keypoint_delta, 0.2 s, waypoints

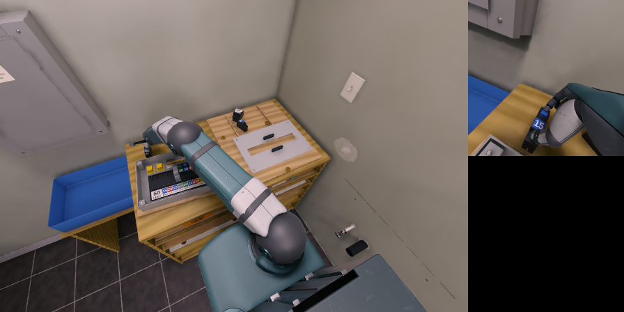R -463 780 621, -35 93 -12, -33 0 94, 26, tips 15 18 124, 15 74 125, 6 43 67. Base. Head -24 54. Camera 870, 0 81 59, 100 0 0

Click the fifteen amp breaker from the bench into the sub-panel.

R500499500495501513504501487t501511498i501490498m500500497 B500500500 E500500
